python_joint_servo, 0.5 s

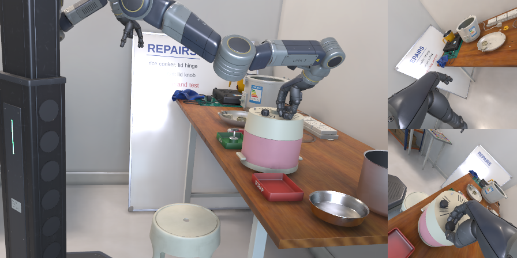R joints 75 68 -59 43 90 -98 -94, 424 -548 208, -1 1 -100, 51 86 0, 18, tips 16 31 124, 24 63 125, 6 65 124, -10 42 56, -22 42 51. L joints 48 66 -59 108 47 -97 37, 514 217 348, 0 0 -100, -100 0 0, 96, tips 15 12 123, 23 -106 124, 6 -106 125, -10 -40 66, -21 -39 60. Torso joints 638. Base. Camera -701 -907 460, 81 51 -28, 55 -83 9
right.servo_j([1.306, 1.188, -1.026, 0.758, 1.564, -1.709, -1.645])
right.gripper.move(0.018)
right.move_thumb(0.016, 0.031, 0.124)
right.move_index(0.024, 0.063, 0.125)
right.move_middle(0.006, 0.065, 0.124)
right.move_ring(-0.010, 0.042, 0.056)
right.move_little(-0.022, 0.042, 0.051)
left.servo_j([0.840, 1.158, -1.021, 1.878, 0.814, -1.699, 0.649])
left.gripper.move(0.096)
left.move_thumb(0.015, 0.012, 0.123)
left.move_index(0.023, -0.106, 0.124)
left.move_middle(0.006, -0.106, 0.125)
left.move_ring(-0.010, -0.040, 0.066)
left.move_little(-0.021, -0.039, 0.060)
torso.move(0.638)
base.move(0.000, 0.000, 0.000)

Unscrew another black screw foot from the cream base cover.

right.servo_j([1.207, 1.249, -1.038, 0.589, 1.566, -1.817, -1.888])
right.gripper.move(0.003)
right.move_thumb(0.014, 0.040, 0.120)
right.move_index(0.023, 0.058, 0.123)
right.move_middle(0.006, 0.060, 0.123)
right.move_ring(-0.010, 0.043, 0.055)
right.move_little(-0.021, 0.041, 0.051)
left.servo_j([0.841, 1.158, -1.021, 1.880, 0.814, -1.700, 0.650])
left.move_ring(-0.010, -0.041, 0.066)
